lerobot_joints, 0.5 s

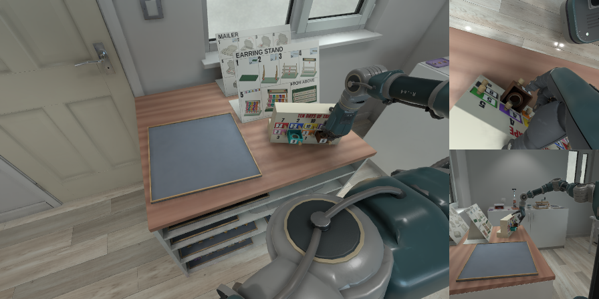R joints 68 124 -92 89 -81 60 17, 159 -730 952, 45 -59 -67, -41 53 -74, 63, tips 15 -6 125, 15 100 126, 6 43 74, -10 40 65, -21 39 59. Torso joints 701. Base. Head -50 48. Camera 100 -67 1421, 43 -51 -74, -77 -64 0
{"j1.pos": 67.9, "j2.pos": 124.2, "j3.pos": -91.7, "j4.pos": 89.4, "j5.pos": -80.7, "j6.pos": 60.0, "j7.pos": 16.7, "grip.pos": 65, "thumb_x.pos": 14.9, "thumb_y.pos": -6.0, "thumb_z.pos": 124.7, "index_x.pos": 14.8, "index_y.pos": 99.9, "index_z.pos": 125.5, "middle_x.pos": 6.2, "middle_y.pos": 43.4, "middle_z.pos": 74.3, "ring_x.pos": -9.5, "ring_y.pos": 40.3, "ring_z.pos": 65.5, "little_x.pos": -21.4, "little_y.pos": 39.2, "little_z.pos": 59.4, "t1.pos": 701.2, "forward.pos": 0.0, "left.pos": 0.0, "turn_left.pos": 0.0, "pan.pos": -50.0, "tilt.pos": 47.7}

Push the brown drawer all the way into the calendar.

{"j1.pos": 68.9, "j2.pos": 124.8, "j3.pos": -97.9, "j4.pos": 92.3, "j5.pos": -84.6, "j6.pos": 49.7, "j7.pos": 19.8, "grip.pos": 63, "thumb_x.pos": 14.7, "thumb_y.pos": -4.5, "thumb_z.pos": 124.5, "index_x.pos": 14.8, "index_y.pos": 99.9, "index_z.pos": 125.7, "middle_x.pos": 6.2, "middle_y.pos": 43.4, "middle_z.pos": 73.8, "ring_x.pos": -9.6, "ring_y.pos": 40.2, "ring_z.pos": 65.0, "little_x.pos": -21.6, "little_y.pos": 39.3, "little_z.pos": 59.8, "t1.pos": 701.1, "forward.pos": 0.1, "left.pos": -0.1, "turn_left.pos": 0.0, "pan.pos": -49.9, "tilt.pos": 47.7}
